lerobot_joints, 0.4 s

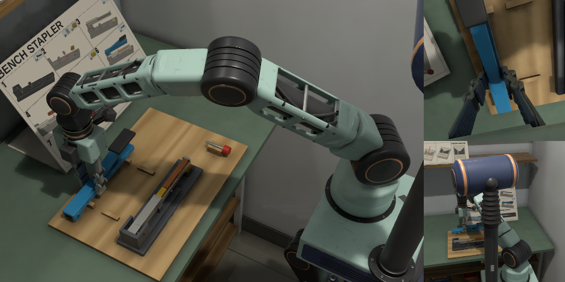R joints -36 48 -23 74 19 61 99, 588 230 901, 0 0 -100, -100 -2 -1, 32. Torso joints 329. Camera -35 766 1909, 33 -58 -74, -87 -49 0
{"j1.pos": -36.0, "j2.pos": 48.1, "j3.pos": -23.1, "j4.pos": 74.3, "j5.pos": 19.5, "j6.pos": 61.1, "j7.pos": 99.2, "grip.pos": 23, "t1.pos": 328.7}

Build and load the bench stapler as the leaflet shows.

{"j1.pos": -38.8, "j2.pos": 42.4, "j3.pos": -25.8, "j4.pos": 77.1, "j5.pos": 19.0, "j6.pos": 64.3, "j7.pos": 99.4, "grip.pos": 0, "t1.pos": 328.9}
